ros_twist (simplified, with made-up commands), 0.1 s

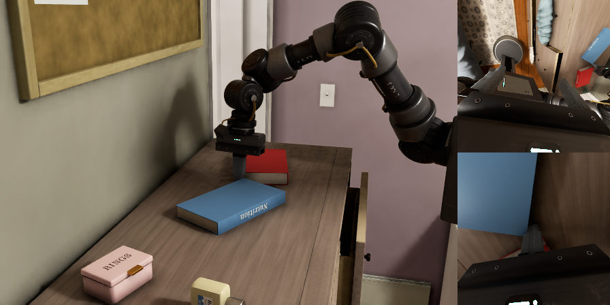R 464 -553 20, 11 1 -99, 36 -93 3, 0. L 367 67 349, 3 -27 -96, 21 -94 27, 110. Camera 1321 199 458, -70 -64 -31, -67 74 -1

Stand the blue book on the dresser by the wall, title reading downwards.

right_twist: {linear: {x: 0.024, y: 0.159, z: 0.001}, angular: {x: 0.03, y: -0.01, z: -0.32}}
right_gripper: {position: 0.000}
left_twist: {linear: {x: 0.000, y: 0.000, z: 0.000}, angular: {x: 0.00, y: 0.00, z: 0.00}}
left_gripper: {position: 0.110}
